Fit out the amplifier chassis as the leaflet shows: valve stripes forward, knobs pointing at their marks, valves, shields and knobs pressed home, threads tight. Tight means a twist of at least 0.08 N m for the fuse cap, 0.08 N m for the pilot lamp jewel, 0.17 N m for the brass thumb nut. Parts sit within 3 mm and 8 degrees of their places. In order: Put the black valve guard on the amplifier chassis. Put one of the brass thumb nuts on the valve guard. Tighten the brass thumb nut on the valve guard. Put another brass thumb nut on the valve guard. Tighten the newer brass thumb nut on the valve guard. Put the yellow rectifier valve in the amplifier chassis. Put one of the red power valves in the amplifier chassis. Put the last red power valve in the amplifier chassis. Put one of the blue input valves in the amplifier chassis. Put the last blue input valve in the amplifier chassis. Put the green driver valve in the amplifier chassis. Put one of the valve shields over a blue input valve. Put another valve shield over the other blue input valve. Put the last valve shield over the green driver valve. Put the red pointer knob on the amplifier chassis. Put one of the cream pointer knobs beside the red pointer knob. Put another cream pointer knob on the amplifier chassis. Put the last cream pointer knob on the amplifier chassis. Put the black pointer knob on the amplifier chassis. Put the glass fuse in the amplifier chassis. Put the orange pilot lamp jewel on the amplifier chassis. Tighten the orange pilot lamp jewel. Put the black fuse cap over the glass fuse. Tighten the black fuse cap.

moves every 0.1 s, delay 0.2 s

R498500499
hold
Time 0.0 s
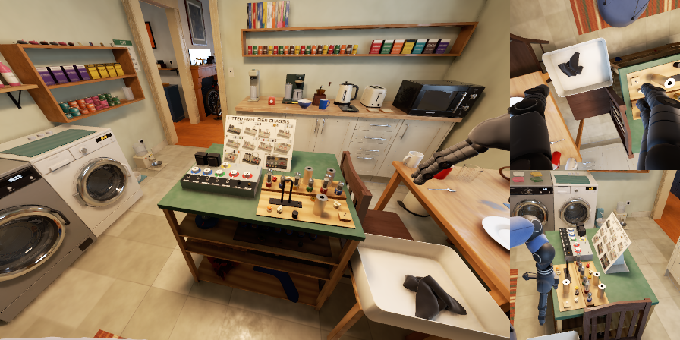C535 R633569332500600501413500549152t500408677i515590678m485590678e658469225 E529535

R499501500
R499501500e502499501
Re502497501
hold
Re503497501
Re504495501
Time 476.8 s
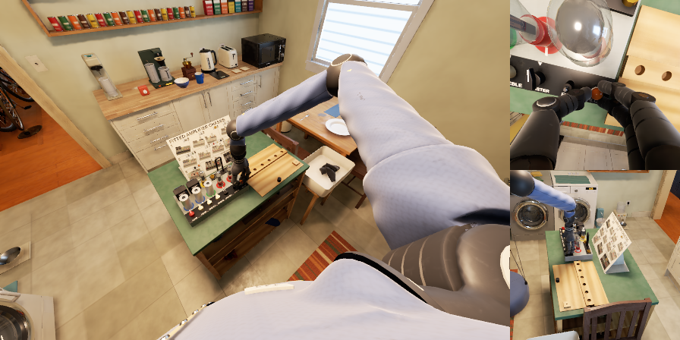C549 R481698400500600502571499570008t500484677i515514678m485514678e575552386 E483549

R501500500500541500500
R501500500500520501500
hold
hold
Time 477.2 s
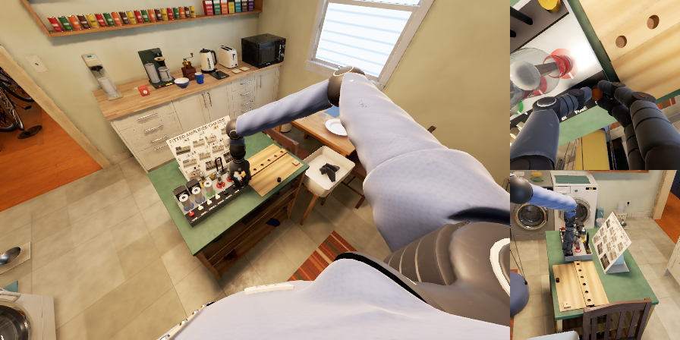C549 R481698401501600501600499508008t500484677i515514678m485514678e578560385 E483549

Rt500511495i500492497m500492497
R501501499500499500500t500504498i500497499m500497499
R501501499500498500500t500499500i500501500m500501500
R501500499500495500500t500498500i500502500m500502500
R502501498500479500500t500497500i500503500m500503500
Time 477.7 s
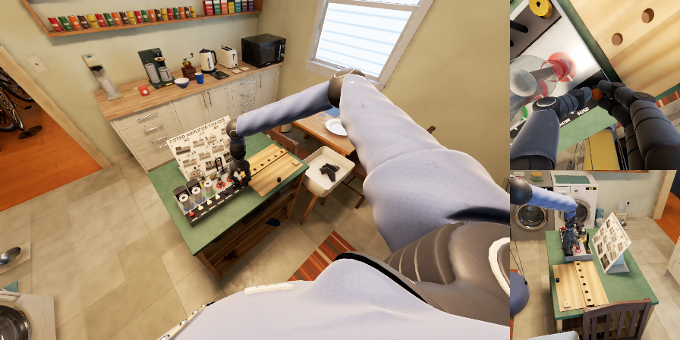C549 R481698401500600501600500504008t500484677i515514678m485514678e578560385 E483549

R502501498500460500500t500496500i500504500m500504500e479487503
R502500498500450500500t500492500i500508500m500509500
R502500499500448500500t500494500i500508500m500510500
R502501498500448500500t500497500i500505500m500505500
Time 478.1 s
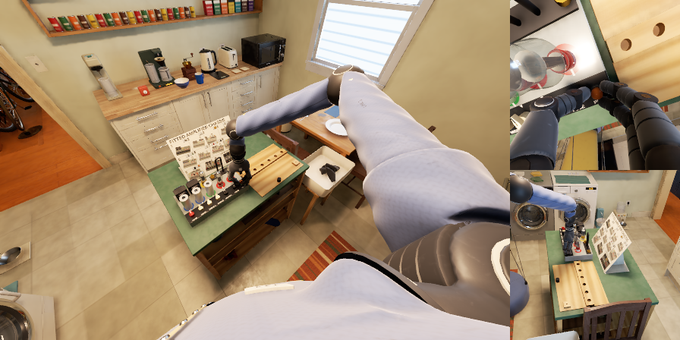C549 R481699400500600501594499533015t500480677i515518678m485517678e576557386 E483549

R503500498500450500500i500501500m500501500
R503500499500465500500
hold
hold
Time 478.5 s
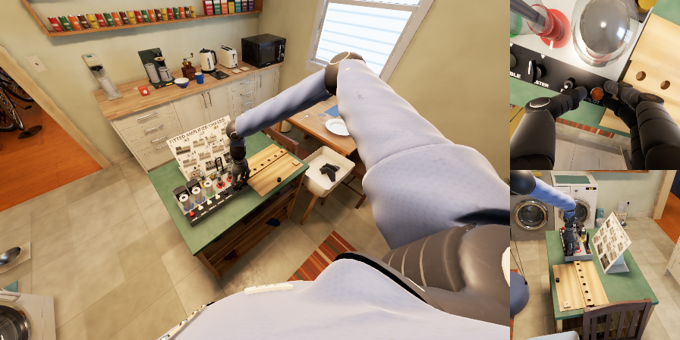C549 R481698400500600502546498589028t500474677i515525678m485525678e572549386 E483549

R501500499500500500500
hold
Rt500503500i500498500m500498501
Rt500506500i500495500m500496501
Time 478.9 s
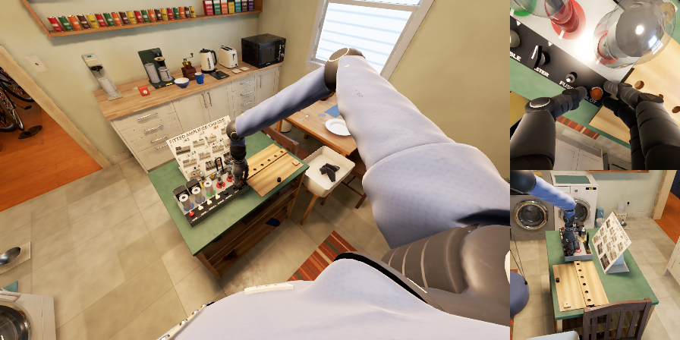C549 R481698400500600502534498594027t500474677i515524678m485525678e572548386 E483549

Rt500506500i500495500m500495500
Rt500506500i500495500m500494500
Rt500506500i500495500m500494500
Rt500506500i500495500m500494500
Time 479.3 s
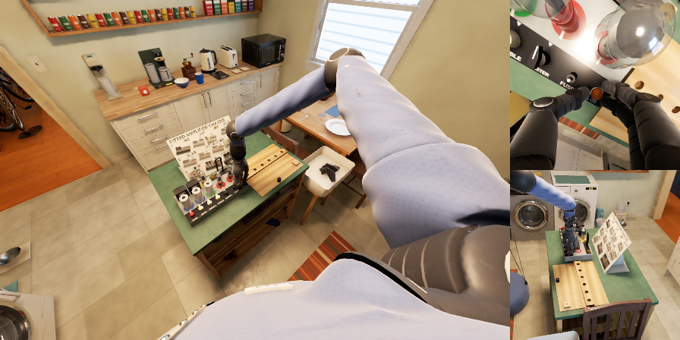C549 R481698400500600502534498594017t500480677i515520678m485521678e572548386 E483549

Rt500500499i500495500m500499499
Ri500495500
Rt500503499i500499500m500498499
R502501499t500509498i500497499m500494499
Rt500513496i500494497m500491498
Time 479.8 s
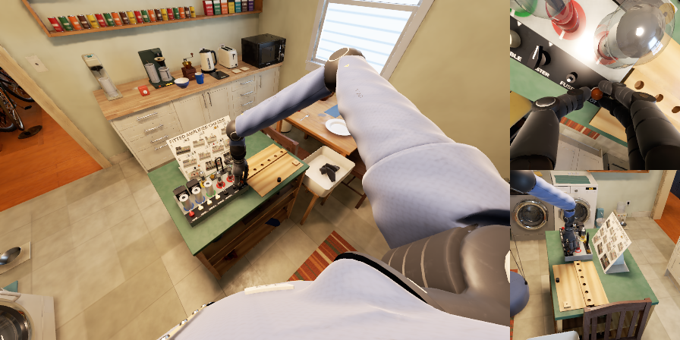C549 R481698400500600502534498594012t500481677i515514679m485518678e572548386 E483549

Rt500514495i500492496m500490497
R502501500500502500500t500512495
R501501500500517500500t500512495
R501501500500537500500t500514494i500492497m500490496
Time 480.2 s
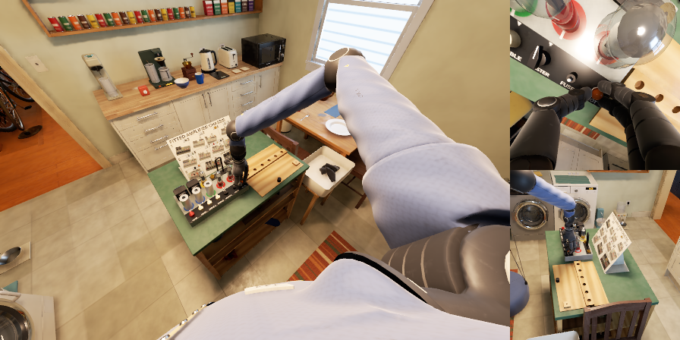C549 R481698400500600502534498594008t500484677i515514678m485516678e572548386 E483549

R501501500500549501500t500516493i500491496m500488495e497521501
R501501500500551501500
R501501500500552501500
R501501500500552500500m500489496
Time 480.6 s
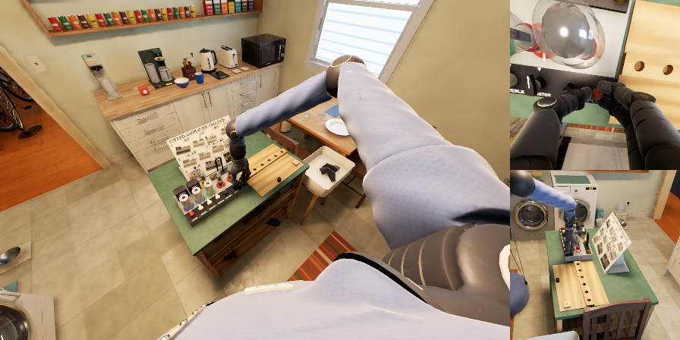C549 R481698400500600501577499564007t500484677i515513677m485515678e574552386 E483549

R502500500500541500500
R502500499500521500500
hold
hold
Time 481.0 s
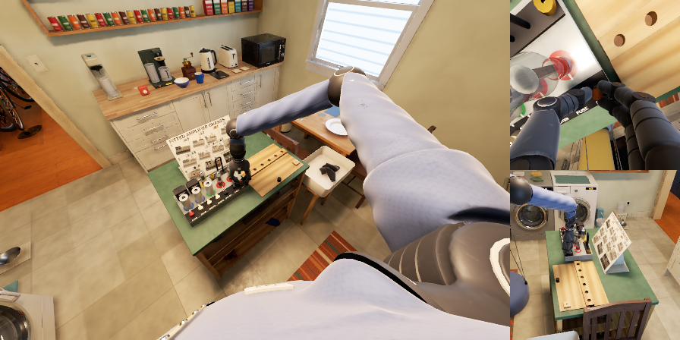C549 R481698400500600501600500505007t500484677i515513677m485515678e578559385 E483549

Rt500512495i500493497m500492497
R502500498501498500500t500504498i500498499m500497499
Rt500499500i500501500m500501500
R501501498500495500500t500498500i500502500m500502500
R501501498500478500500t500498500i500503500m500504500
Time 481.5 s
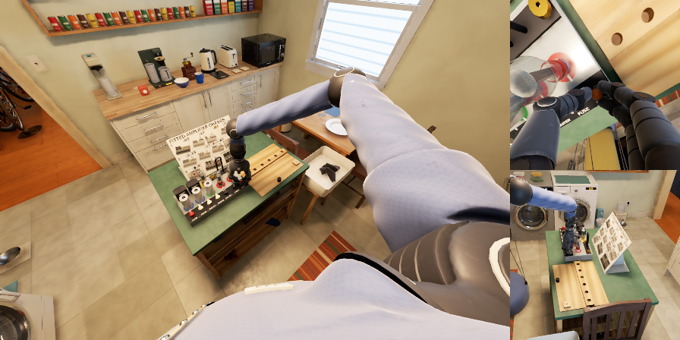C549 R481698400500600501600500503008t500484677i515513677m485516678e579560385 E483549

R501501498500459500500t500497500i500505500m500505500e479489503
R502500498500449500500t500492499i500509500m500507500
R502500499500448500500t500494499i500510500m500505500
R502500499500448500500i500505500
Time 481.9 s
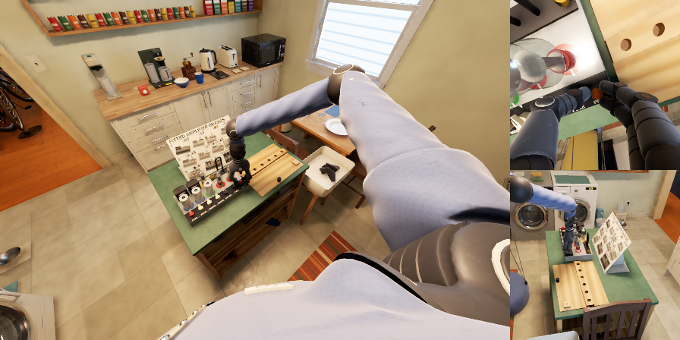C549 R481698400500600502594499533015t500480677i515517677m485519678e577557386 E483549

R502500498499449500500i500501501e475485502
R502500498500465500500
R502500499500485500500
hold
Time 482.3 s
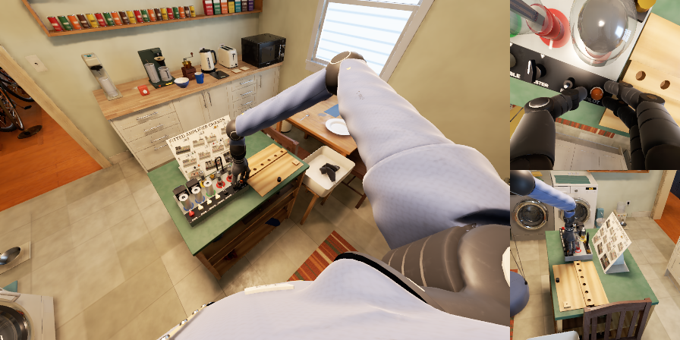C549 R481698400500600501546499589027t500475676i515525678m485524678e572548386 E483549

hold
Rt500502500i500497500m500498500
Rt500504500i500494500m500495500
Rt500504500
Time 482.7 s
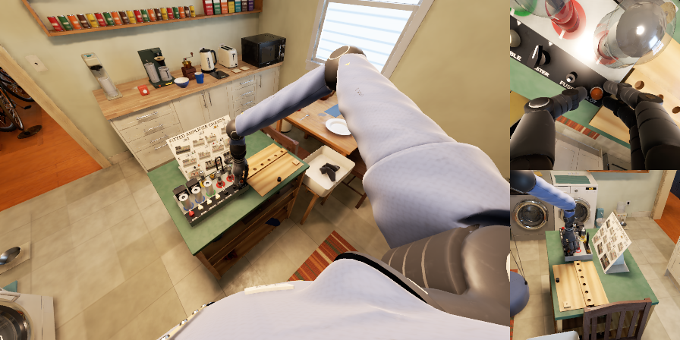C549 R482697400500600501534499594027t500475676i515524678m485524678e572547386 E483549

Rt500504500i500494500m500495500
Rt500504500i500494500m500495500
Rt500504501i500494500m500495500
Rt500504500i500499499m500498500
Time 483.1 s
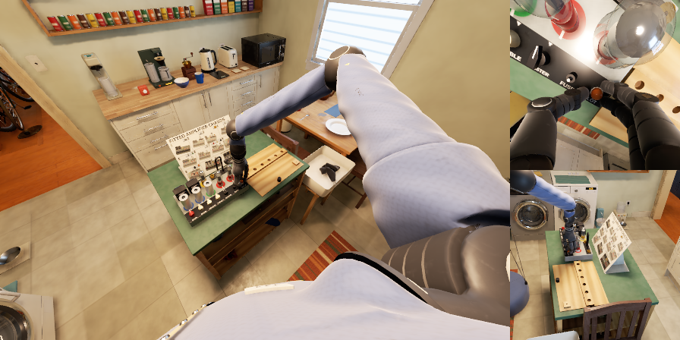C549 R481697400500600501534499594017t500479676i515518678m485519678e572547386 E483549

Rt500501499i500497498m500498499
Rt500506497i500493497m500495498
Rt500511495i500488496m500490496
R501500499500501500500t500513495i500487496m500489496
R501500499500517500500t500513495i500489496
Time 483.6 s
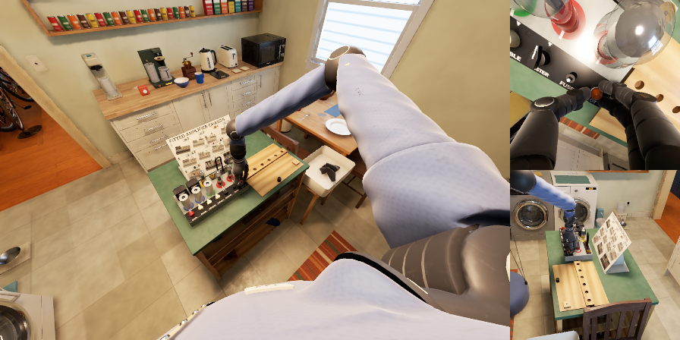C549 R481697400500600501534499594010t500482676i515515678m485516678e572547386 E483549

R501500499500537500500
R501501500500549501500m500490496
R501501500500552501500e496523501
R501501500500552500500
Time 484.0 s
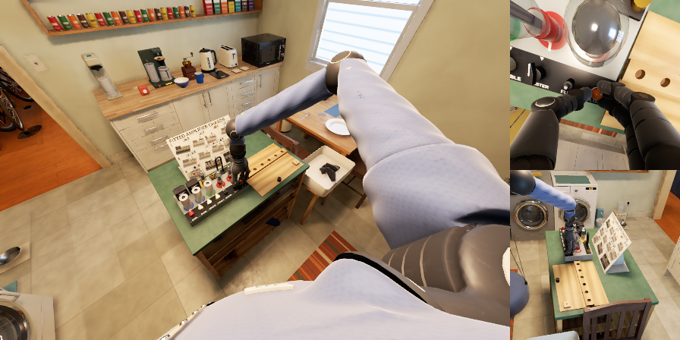C549 R481697400500600501564499577008t500484676i515513678m485515678e573549386 E483549

R501501500500552500500
R501500499500541500500
R501500499500521501500
hold
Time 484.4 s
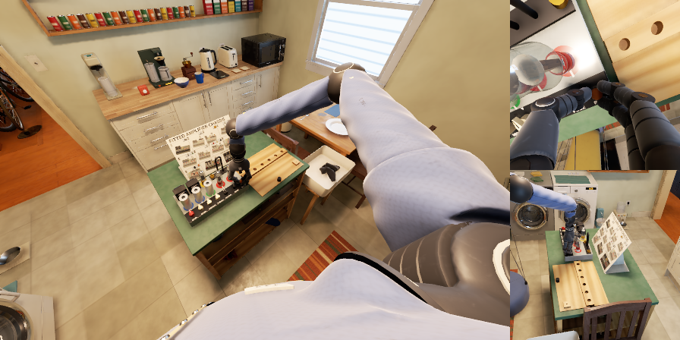C549 R481697401500600501599499513008t500483676i515513677m485515677e577557386 E483549

hold
R501501498500499500500t500510496i500493498m500492498
R501501498500498500500t500503499i500497499m500497499
Rt500499500i500501500m500501500
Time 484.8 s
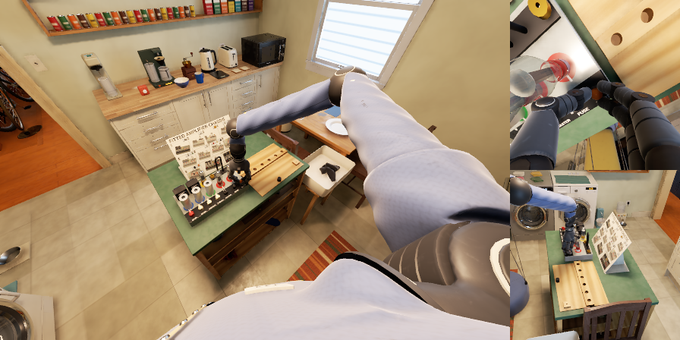C549 R481697401500600502600500503008t500483676i515513677m485515677e579559385 E483549

R501501498500495500500t500498500i500502500m500502500
R501501498500478500500t500497500i500503500m500503500
R501501498499459500500t500496500i500504500m500505500
R502501498499450500500t500494500i500509500m500508500e477485503
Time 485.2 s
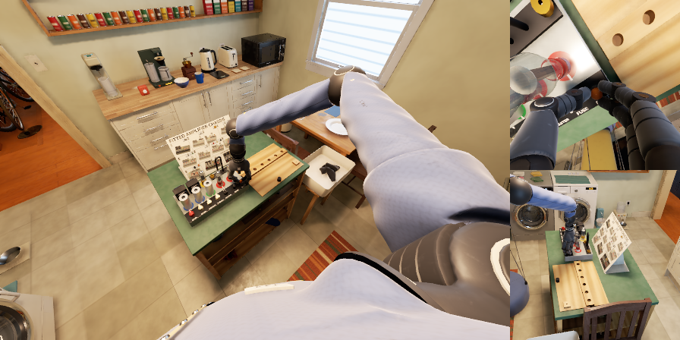C549 R481697400500600502600499509012t500481676i515515678m485516678e578559385 E483549

R502501499500448500500t500496500i500509500m500507500
R502500499500448500500i500506500m500504500
R503501499500449500500t500499500i500502500
R503500500500465500500i500499500
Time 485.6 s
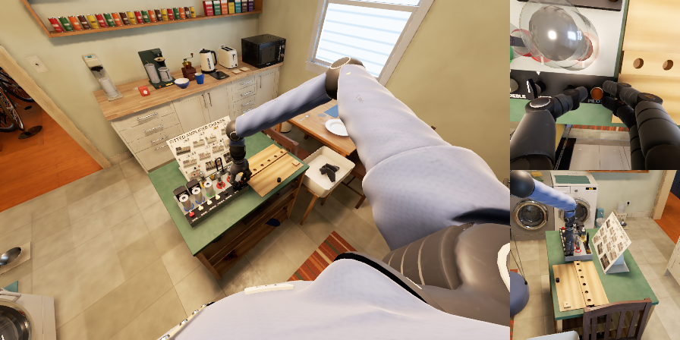C549 R481699400500600501569499573026t500476676i515524678m485523678e574553386 E483549

R503500499500485500500
R502500498
hold
Rt500502500i500498500m500498500
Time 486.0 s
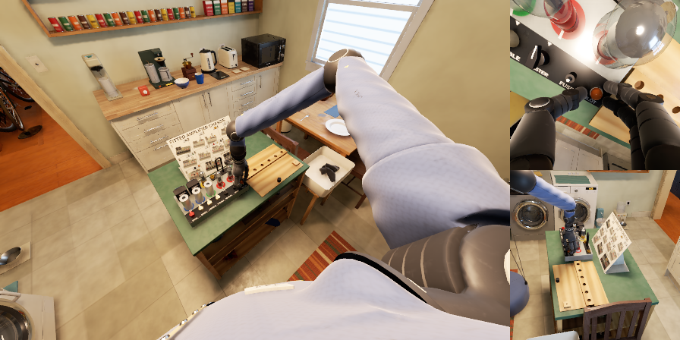C549 R482699400500600501534499594027t500475676i515524678m485524678e572548386 E483549

Rt500504500i500496500m500496500
Rt500504500i500496500
Rt500504500i500496500m500496500
Rt500504500i500496500m500496500
Rt500504500i500496500m500496500
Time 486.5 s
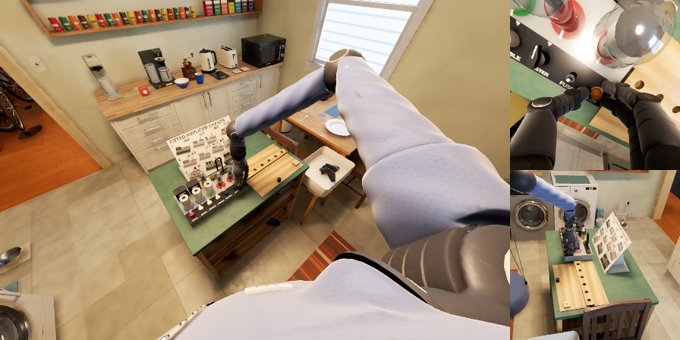C549 R482699400500600501534499594019t500479676i515520678m485521678e572548386 E483549

Rt500504500i500496500m500496500
Rt500499500i500496500m500496500
Ri500499500m500501500
Rt500505498i500497499m500498499
Rt500512496i500493497m500493497
